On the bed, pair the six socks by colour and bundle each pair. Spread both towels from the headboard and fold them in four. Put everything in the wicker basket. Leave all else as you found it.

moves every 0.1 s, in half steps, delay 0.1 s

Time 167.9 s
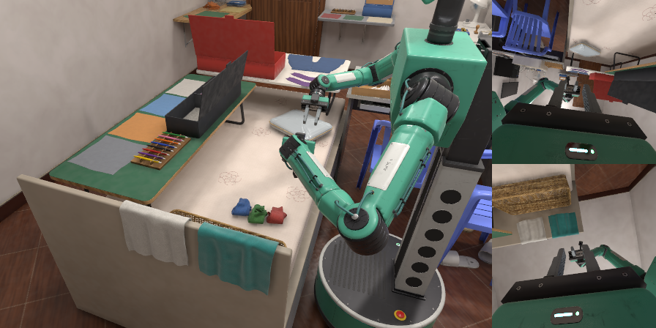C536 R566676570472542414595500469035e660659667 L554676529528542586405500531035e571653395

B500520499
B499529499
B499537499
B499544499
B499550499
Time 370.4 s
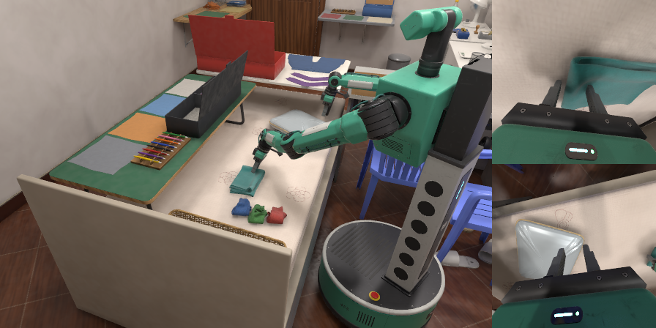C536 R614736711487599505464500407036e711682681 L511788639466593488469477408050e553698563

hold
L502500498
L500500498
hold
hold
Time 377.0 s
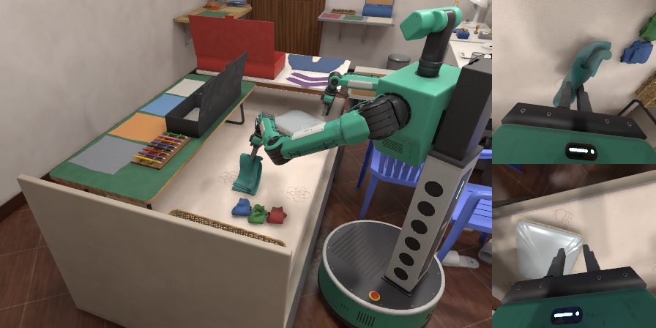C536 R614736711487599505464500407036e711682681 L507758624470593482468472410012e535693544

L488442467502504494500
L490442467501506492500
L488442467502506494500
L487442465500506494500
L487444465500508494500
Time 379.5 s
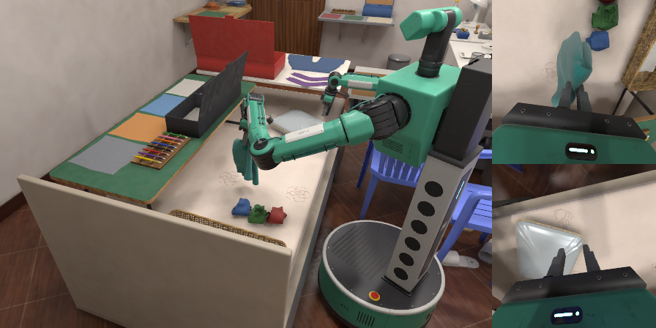C536 R614736711487599505464500407036e711682681 L499723602481597488452480415012e519679516

hold
hold
hold
hold
hold
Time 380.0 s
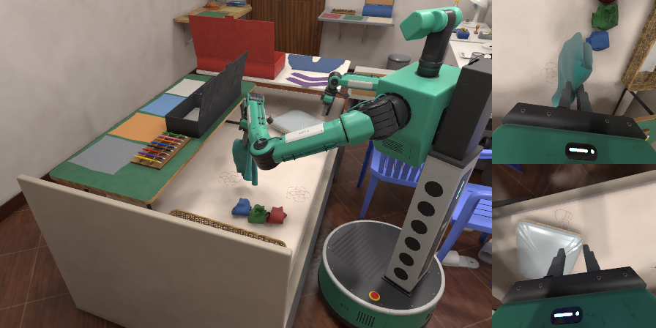C536 R614736711487599505464500407036e711682681 L499723602481597488452480415012e519679516

hold
hold
hold
hold
hold
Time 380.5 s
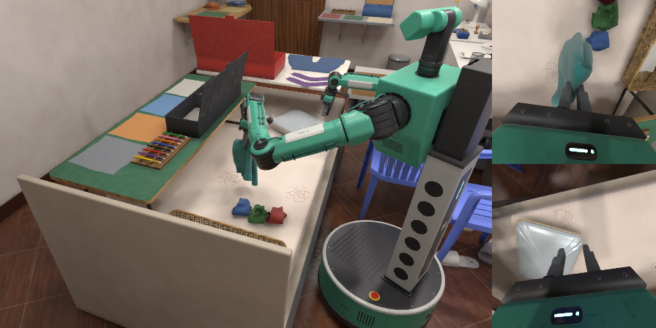C536 R614736711487599505464500407036e711682681 L499723602481597488452480415012e519679516

L497486486500506500500
L488476471502512502500
L479462453502520502500
L474456444502526502500
L467452438502528502500
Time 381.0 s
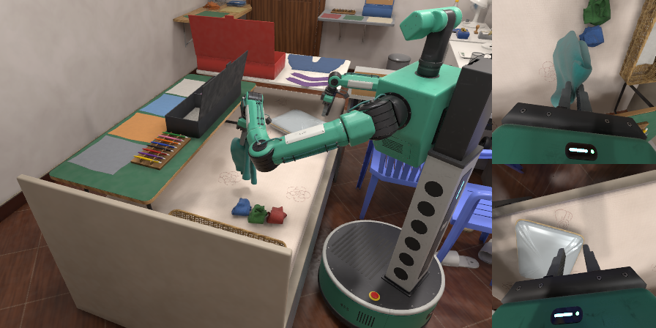C536 R614736711487599505464500407036e711682681 L496718595479597491444480420012e518677510

L465456436504528502500
L463462436504528502500
L463468436502528502500
L463472436502528502500
L461476437500530502500
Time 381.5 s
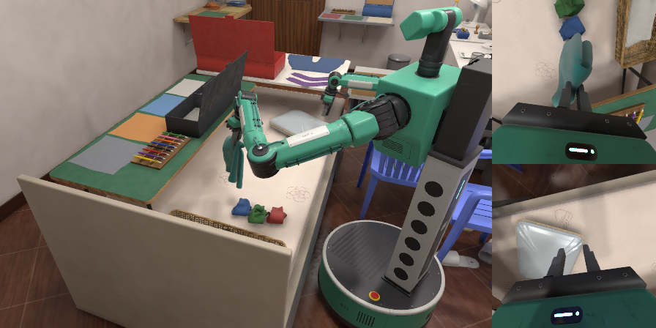C536 R614736711487599505464500407036e711682681 L487709581476597499427481434012e516669491

L459480437500530504500
L455482437500530504500
L453482435502530504500
L451482435502530504500e514464441
L451484435500530504500e514466447
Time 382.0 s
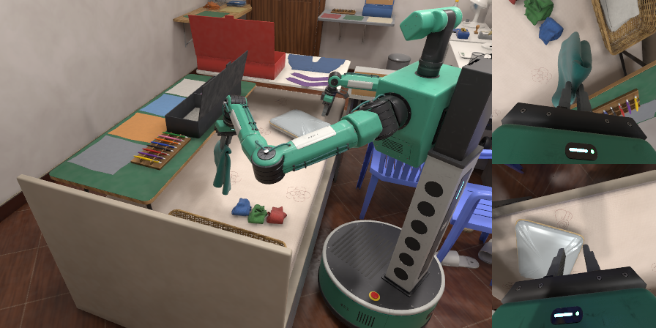C536 R614736711487599505464500407036e711682681 L476704564474596506413480455012e519661473

L451486435500532504500e515468453
L451490435500532504504
L449490436500530504500
L451492435500530504500
L451494435502528504500
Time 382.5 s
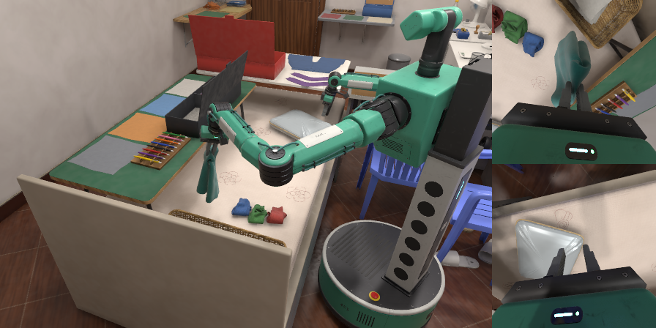C536 R614736711487599505464500407036e711682681 L461701546475596515404477483011e524652459

L451498433502528506500
L449500430500526506500
L449500428500526506500
L449500428500526504500
L451502429502526506500
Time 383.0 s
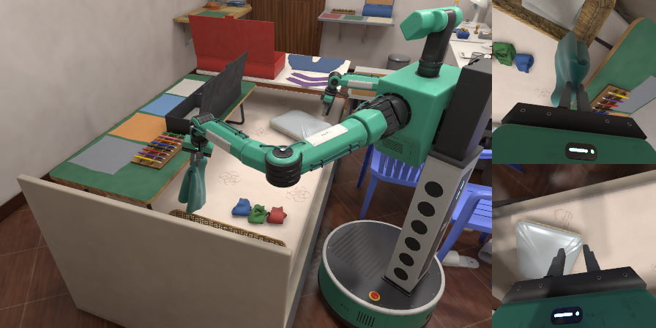C536 R614736711487599505464500407036e711682681 L448702528476594523404474506011e528647451

L453504433502526506500
L457504439500526506500
L464510448500526506500
L471530456500520506500
L477550464502516506500
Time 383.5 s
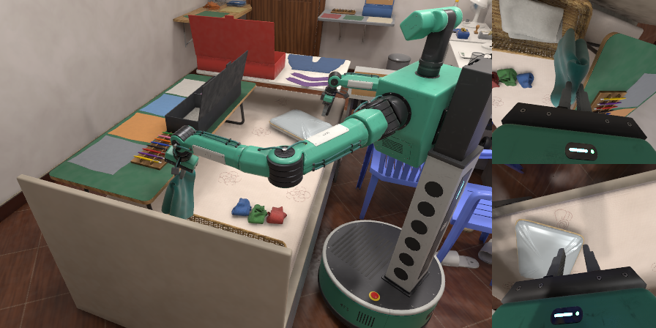C536 R614736711487599505464500407036e710682681 L436704512478593530409469527011e529646449

L486566475502510506500
L493572486502506506500
L500562496500502506500
L502544498
L504520500
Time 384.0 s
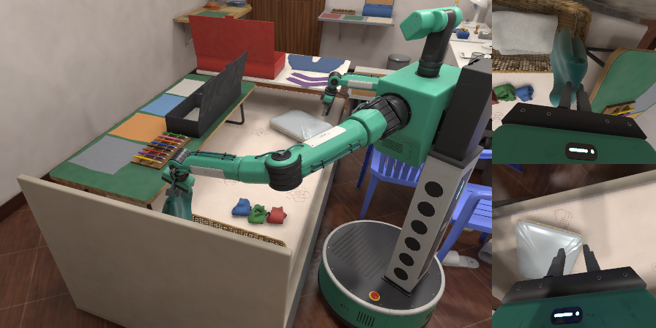C536 R614736711487599505464500407036e710682681 L433721507476591532412465532011e529650451

hold
hold
hold
hold
hold
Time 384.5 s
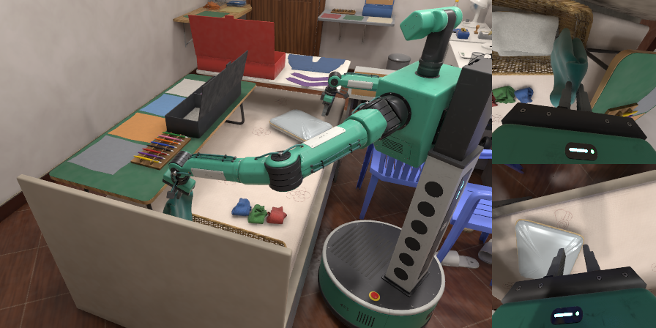C536 R614736711487599505464500407036e710682681 L433723507476591532412465532011e529651451

hold
L502494502
hold
hold
hold
hold
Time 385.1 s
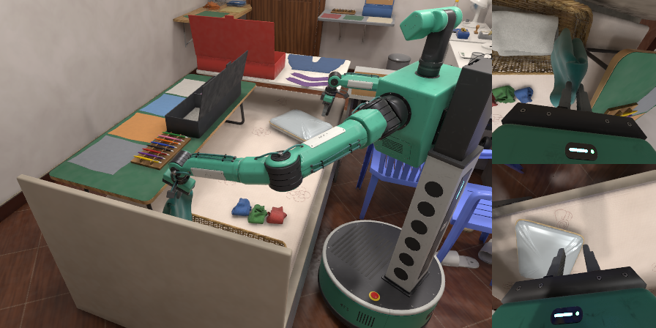C536 R614736711487599505464500407036e710682681 L433723508476591532412465532011e529651451

hold
hold
L506508498502502502500
L510518495
L516530493502502504500
